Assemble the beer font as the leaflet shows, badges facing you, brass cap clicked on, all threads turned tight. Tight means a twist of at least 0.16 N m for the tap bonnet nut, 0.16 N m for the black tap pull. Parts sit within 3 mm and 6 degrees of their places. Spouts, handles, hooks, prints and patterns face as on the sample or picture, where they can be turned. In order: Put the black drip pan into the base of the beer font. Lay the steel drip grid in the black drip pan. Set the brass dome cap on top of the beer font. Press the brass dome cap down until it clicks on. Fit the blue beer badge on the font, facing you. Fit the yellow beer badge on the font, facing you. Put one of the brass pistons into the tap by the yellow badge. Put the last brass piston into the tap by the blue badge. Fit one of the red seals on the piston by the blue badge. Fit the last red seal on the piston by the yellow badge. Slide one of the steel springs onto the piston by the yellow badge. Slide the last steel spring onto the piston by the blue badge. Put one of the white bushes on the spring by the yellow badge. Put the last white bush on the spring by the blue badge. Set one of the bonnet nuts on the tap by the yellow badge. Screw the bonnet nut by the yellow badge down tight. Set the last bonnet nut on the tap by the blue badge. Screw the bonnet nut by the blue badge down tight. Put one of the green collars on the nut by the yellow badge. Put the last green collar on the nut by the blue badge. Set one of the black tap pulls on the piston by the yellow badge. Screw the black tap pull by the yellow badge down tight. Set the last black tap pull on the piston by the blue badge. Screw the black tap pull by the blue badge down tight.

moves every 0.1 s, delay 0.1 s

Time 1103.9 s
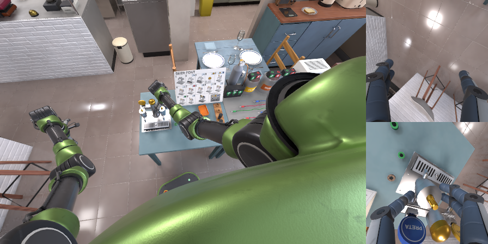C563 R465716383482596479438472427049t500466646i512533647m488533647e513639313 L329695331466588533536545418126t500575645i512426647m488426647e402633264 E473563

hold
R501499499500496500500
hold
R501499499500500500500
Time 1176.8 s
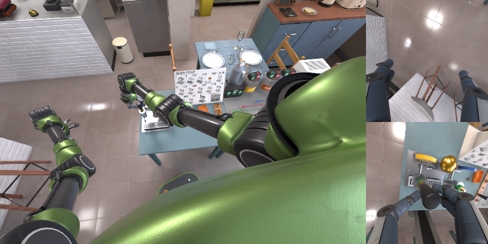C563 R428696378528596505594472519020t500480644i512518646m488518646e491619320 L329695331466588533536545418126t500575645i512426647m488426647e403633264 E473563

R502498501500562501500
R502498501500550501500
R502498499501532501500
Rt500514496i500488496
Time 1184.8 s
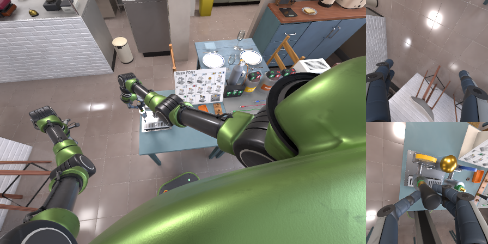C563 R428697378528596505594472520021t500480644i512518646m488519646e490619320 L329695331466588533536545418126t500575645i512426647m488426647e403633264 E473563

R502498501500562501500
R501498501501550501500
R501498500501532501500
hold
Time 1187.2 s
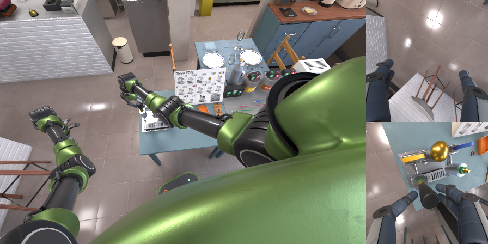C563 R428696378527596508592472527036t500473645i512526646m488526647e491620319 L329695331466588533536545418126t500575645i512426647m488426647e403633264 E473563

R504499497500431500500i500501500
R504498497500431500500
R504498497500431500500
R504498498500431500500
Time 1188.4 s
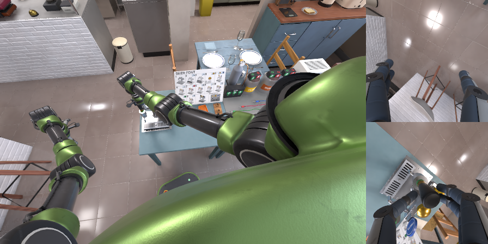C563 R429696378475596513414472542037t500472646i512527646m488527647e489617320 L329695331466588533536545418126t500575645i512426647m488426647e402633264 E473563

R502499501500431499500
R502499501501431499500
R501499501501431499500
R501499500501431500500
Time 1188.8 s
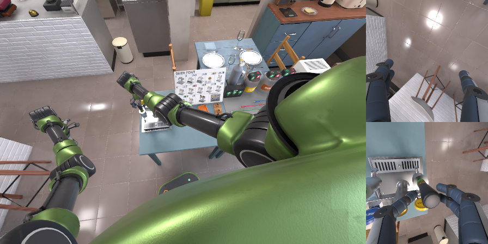C563 R429696379475596487415472455037t500472646i512527646m488527647e489618320 L329695331466588533536545418126t500575645i512426647m488426647e403633264 E473563

R500499500501433499500
R501499500501441499500
R501498500501452500500
R501498499501470500500
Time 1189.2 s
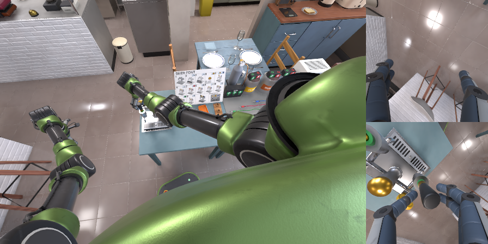C563 R429696379489596475461473412037t500472646i512527646m488527647e490619319 L329695331466588533536545418126t500575645i512426647m488426647e402633264 E473563

R502499499
hold
hold
R502499499500500501500
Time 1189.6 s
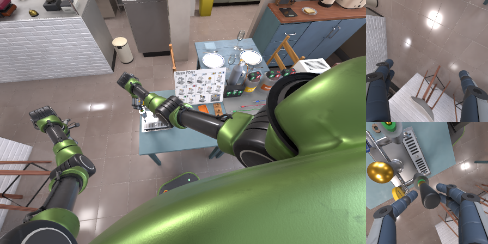C563 R429696379494596474479473406037t500472646i512527646m488527647e490619319 L329695331466588533536545418126t500575645i512426647m488426647e402633264 E473563

hold
hold
hold
hold
Rt500505500i500496500m500495500
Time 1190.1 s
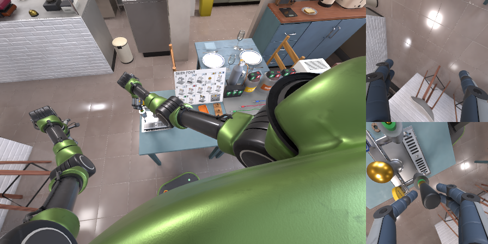C563 R428697379494596474479473406037t500472646i512527646m488527647e490620319 L329695331466588533536545418126t500575645i512426647m488426647e402633264 E473563

R502498498500501500500
Rt500505500i500496500m500495500
R502498499500502500500t500505500i500496500m500495500
Rt500505500i500496500m500495500
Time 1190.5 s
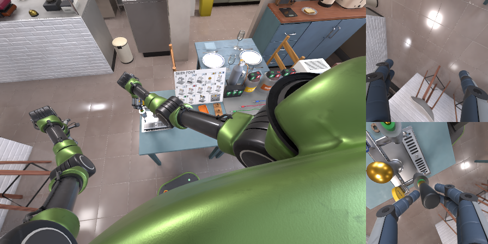C563 R428696379493596474478473406027t500478646i512522646m488521647e490620319 L329695331466588533536545418126t500575645i512426647m488426647e402633264 E473563

R503499499500504500500t500503500i500496500m500495500
R503499498500513500500t500500499i500496501m500500499
R504499498500527500500t500507497i500496499m500495498
R504499498499544500500t500519492i500488496m500486495
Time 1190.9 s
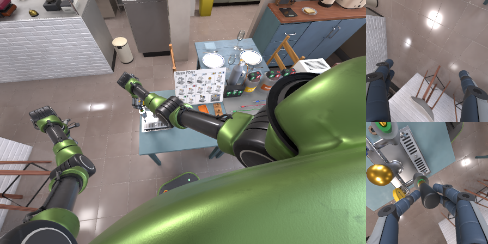C563 R429696379490596475465473410023t500479645i512519647m488520646e490619319 L329695331466588533536545418126t500575645i512426647m488426647e402633264 E473563

R504499497499557501500t500529486i500481491m500478491
R504498497499565501500t500529485i500479490m500476490
R504498496500568501500t500528486
R504498496499568500500t500527487
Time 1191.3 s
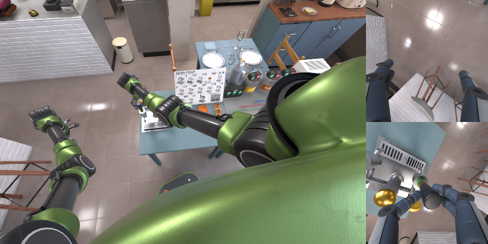C564 R429697378474596491410472466019t500482644i512519646m488519646e490619319 L329695331466588533536545418126t500575645i512426647m488426647e402633264 E473563

R503497496499568500500
R502497496499568500500
R502498496499569501500
R501498496499569501500
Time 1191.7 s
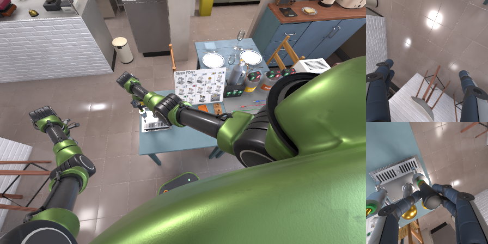C563 R429697378474596510410472534019t500482644i512519646m488519646e489617320 L329695331466588533536545418126t500575645i512426647m488426647e402633264 E473563

R501498497499568501500
R501498497499568501500
R500498498499567501500
R501498498500560501500
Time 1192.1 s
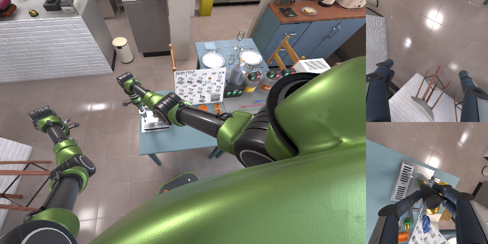C563 R428697377490596526464472589019t500482644i512519646m488519646e489617321 L329695331466588533536545418126t500575645i512426647m488426647e402633264 E473563

R501498499500548501500
R502498499500530501500
R502498499
hold
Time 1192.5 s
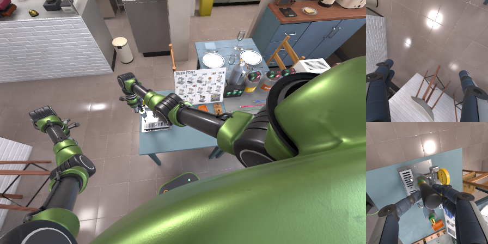C563 R428697377502596528506472596019t500482644i512518646m488519646e490617320 L329695331466588533536545418126t500575645i512426647m488426647e403633264 E473563

hold
R503498499500500500500
hold
hold
hold
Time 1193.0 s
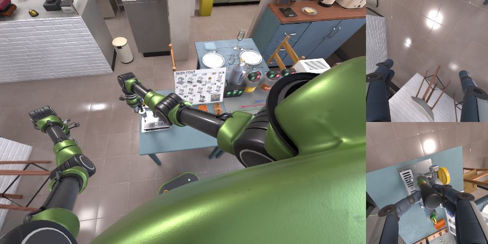C563 R428697378502596527506473596019t500482644i512518646m488519646e490617321 L329695331466588533536545418126t500575645i512426647m488426647e403633264 E473563

R502498499501508501500
R501498499501517501500
R500498499500529501500t500526488i500478490m500476490
R500498499500535500500
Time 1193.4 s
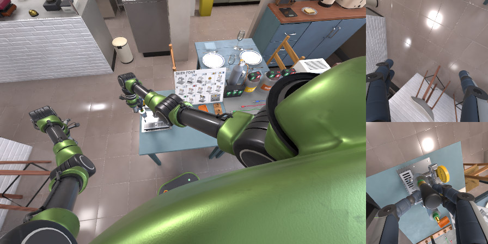C563 R428697378508596527527472592019t500482644i512518646m488519646e490618320 L329695331466588533536545418126t500575645i512426647m488426647e403633264 E473563

R501498499500535500500
R501498499500529500500
R501498499500519501500
hold
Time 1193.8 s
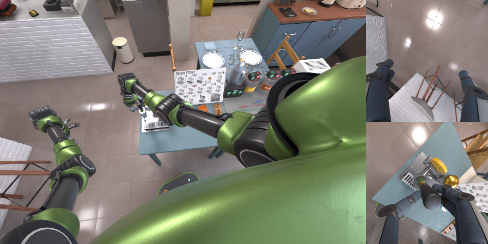C563 R428697378516596523554472579019t500482644i512518646m488519646e490618320 L329695331466588533536545418126t500575645i512426647m488426647e403633264 E473563

hold
hold
R502498499501508500500
R502498499501517500500
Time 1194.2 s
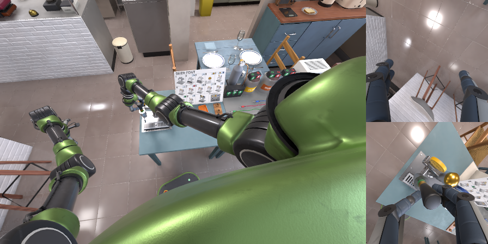C563 R428697378516596522558473577019t500482644i512518646m488519646e490618320 L329695331466588533536545418126t500575645i512426647m488426647e403633264 E473563

R501498500500528500500
R501498500500535500500
R501498501500535501500
R502498500500530501500
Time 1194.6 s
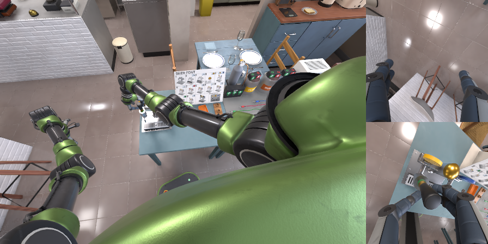C563 R428697378524596515581472551019t500482644i512517645m488519647e490618320 L329695331466588533536545418126t500575645i512426647m488426647e403633264 E473563

R503498499500519501500
R503498498501510500500i500481491m500474488
hold
Ri500484492
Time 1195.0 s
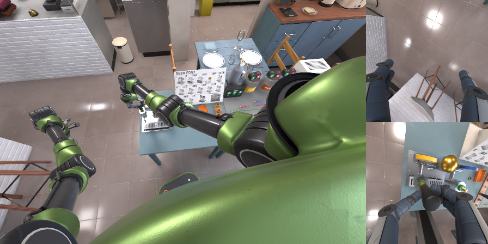C564 R428697378525596511589473537018t500482644i512515645m488520647e491619319 L329695331466588533536545418126t500575645i512426647m488426647e403633264 E473563

hold
R503498497500502500500
R503498497500507500500
R503498498500514500500
R503498498500520499500
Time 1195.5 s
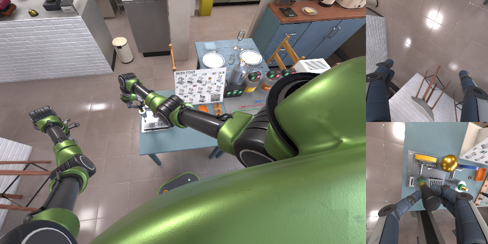C564 R428697378525596509590473533018t500482644i512514645m488521647e491619319 L329695331466588533536545418126t500575645i512426647m488426647e403633264 E473563

R503498497500521499500t500525489m500472487
R503498497501516500500
Ri500486494
Ri500488494m500470486
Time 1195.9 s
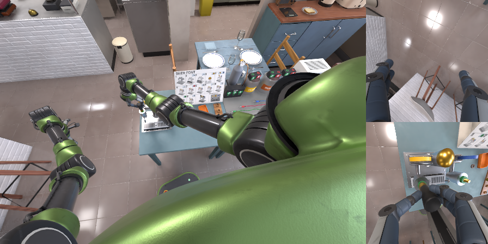C564 R428697378527596504595473514016t500483644i512512644m488521647e491620319 L329695331466588533536545418126t500575645i512426647m488426647e403633263 E473563

R503498494500501499500
hold
hold
hold
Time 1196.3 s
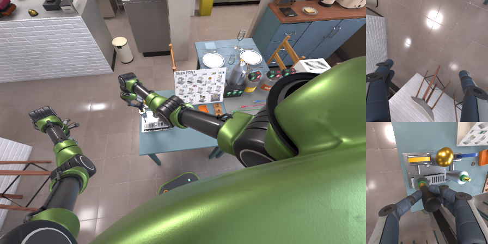C564 R428697378527596504595473512016t500483644i512512644m488521647e491619319 L329695330466588533536545418126t500575645i512426647m488426647e403633263 E473563

R503498495500507500500
R503498495500514500500
R503498496500520500500
R503498495500522499500i500490495m500470485
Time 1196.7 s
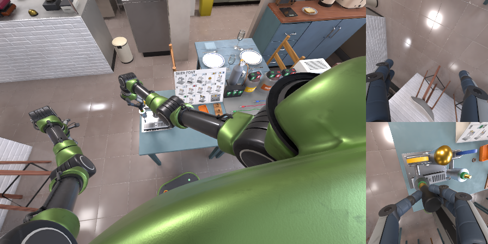C564 R428697379527596500596473498015t500483644i512510643m488521647e491620318 L329695330466588533536545418126t500575645i512426647m488426647e403633263 E473563

R503498495500516499500
Ri500493497m500469485
R502498493
hold
